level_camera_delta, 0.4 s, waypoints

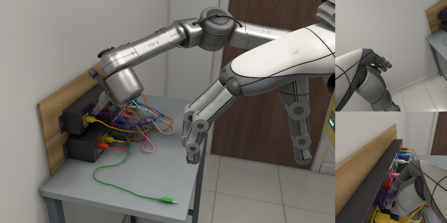R -210 438 844, -63 76 16, 26 0 97, 4, tips 16 37 134, 17 65 135, 7 48 67, -11 47 60. L 100 188 285, 0 100 0, 100 0 -8, 104, tips 9 10 133, 25 -112 135, 6 -113 135, -11 -113 131. Base. Camera 585, 2 46 89, 100 -4 0

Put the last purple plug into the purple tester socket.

R491507503498500501496t505539480i508461478m500500500r500500500 L497501501500500500500 B500500500
